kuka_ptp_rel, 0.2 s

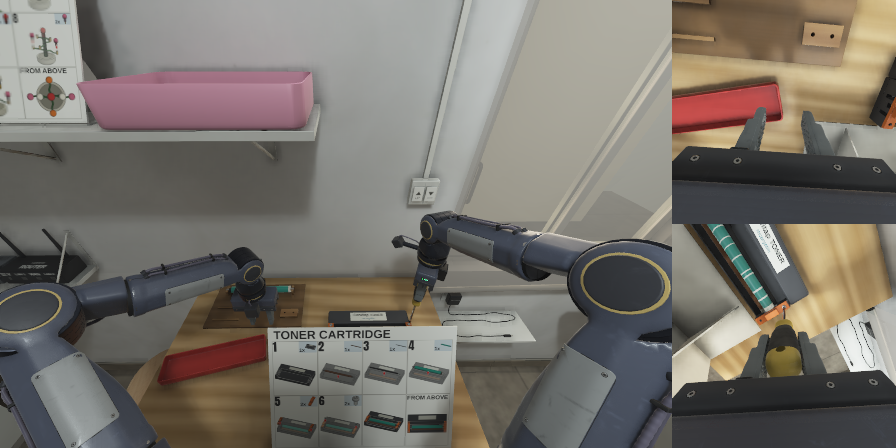R joints 5 27 10 90 -27 66 -49, 493 -237 217, 0 0 -100, 90 -43 0, 32. L joints 38 47 58 103 -64 72 -134, 464 212 128, 0 0 -100, 1 -100 0, 42. Torso joints 535. Base. Camera 61 0 764, 81 0 -59, 0 -100 0

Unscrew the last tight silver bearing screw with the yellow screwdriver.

R: PTP_REL {A1 -3.51, A2 -0.19, A3 -4.78, A4 0.00, A5 2.18, A6 -0.74, A7 23.06}
R: GRIP(0.0)
